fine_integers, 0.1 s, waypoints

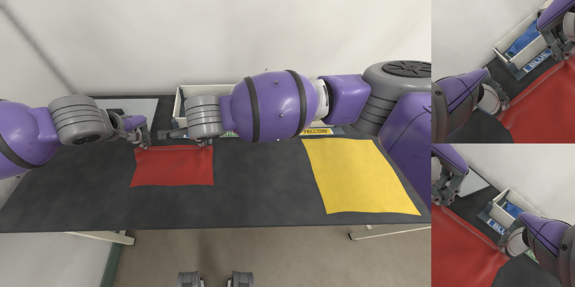R 467 45 60, -5 -1 -100, 99 12 -5, 0, tips 14 43 123, 21 50 125, 2 48 124, -12 47 122. L 462 215 60, -5 0 -100, -100 8 5, 0, tips 16 -39 123, 22 -50 125, 7 -47 124, -13 -47 121. Base. Head 0 54. Camera 169 0 471, 58 0 -81, 0 -100 0
46667,4457,6023,-20568,-23278,628,0,1406,4312,12274,2122,4972,12547,221,4790,12376,-1236,4694,12184,46180,21515,5961,21081,-22832,-577,0,1626,-3913,12296,2208,-4953,12542,661,-4666,12439,-1273,-4735,12110,0,0,0,10,9492

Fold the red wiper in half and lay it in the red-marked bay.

47609,4458,4721,-20472,-23158,989,0,1989,7338,10528,1839,2565,11307,489,4129,11949,-1236,4697,12187,47108,21615,4659,20929,-22625,-908,0,1969,-7253,10492,1779,-2638,11331,483,-3759,11913,-1273,-4730,12111,-4,-3,4,-29,9467
